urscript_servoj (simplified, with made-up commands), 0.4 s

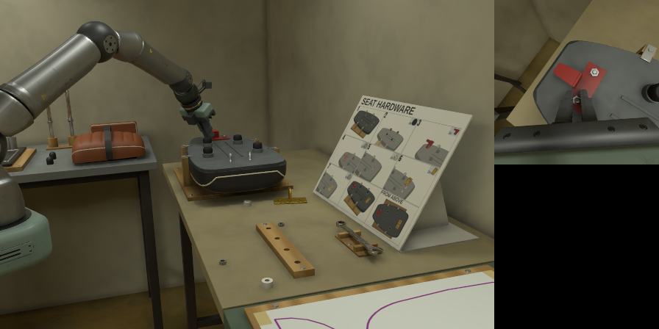R joints -8 54 9 63 -19 34 19, 807 153 121, 52 5 -86, 9 -100 0, 12. Torso joints 508. Base. Camera -273 -1050 418, 70 67 -25, 68 -73 -4
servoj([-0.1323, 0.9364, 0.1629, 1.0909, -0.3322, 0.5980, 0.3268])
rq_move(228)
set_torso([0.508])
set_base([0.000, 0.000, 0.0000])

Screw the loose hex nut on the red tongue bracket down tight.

servoj([-0.2829, 0.9641, -0.0385, 1.0262, -0.3346, 0.6883, 0.6889])
rq_move(255)
set_base([0.000, 0.000, -0.0001])
